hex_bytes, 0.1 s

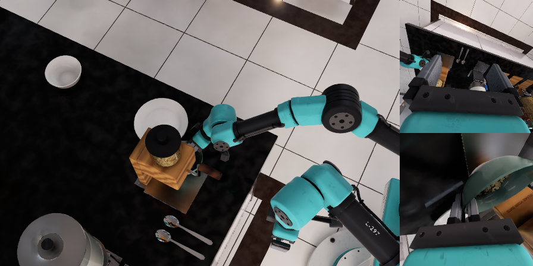R -88 1591 661, -57 80 -17, -43 -47 -77, 9. L 157 1158 274, 0 100 0, -32 0 -95, 94. Camera 1648, -3 91 41, 100 4 0

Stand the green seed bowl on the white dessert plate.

77F72E7868287DC852FE08018018008008007FF000
